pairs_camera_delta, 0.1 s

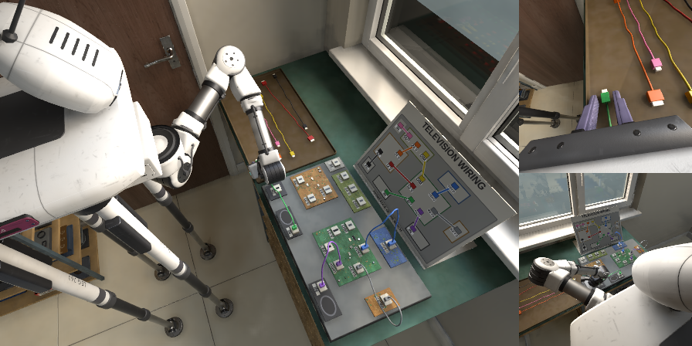R -3 -40 1207, -21 -17 96, 91 -39 13, 27. Base. Camera 1006, -11 -54 -83

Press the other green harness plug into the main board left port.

position x=+0 y=-1 z=+1 grip=-27 | base forward=+0 left=+0 turn_left=+0.0
